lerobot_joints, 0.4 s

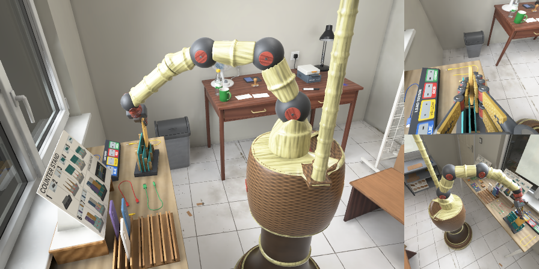R joints 14 28 51 49 -57 53 -72, 712 -359 165, 5 -70 -71, -100 -9 2, 7. Torso joints 303. Base. Camera 325 1002 871, 5 -86 -51, -100 -3 -6
{"j1.pos": 13.9, "j2.pos": 27.6, "j3.pos": 51.2, "j4.pos": 49.0, "j5.pos": -57.3, "j6.pos": 52.7, "j7.pos": -72.3, "grip.pos": 5, "t1.pos": 302.5, "forward.pos": 0.0, "left.pos": 0.0, "turn_left.pos": 0.0}

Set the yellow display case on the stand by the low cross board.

{"j1.pos": 13.8, "j2.pos": 31.2, "j3.pos": 52.0, "j4.pos": 47.4, "j5.pos": -59.4, "j6.pos": 51.0, "j7.pos": -69.0, "grip.pos": 3, "t1.pos": 302.5, "forward.pos": 0.0, "left.pos": -0.1, "turn_left.pos": 0.0}
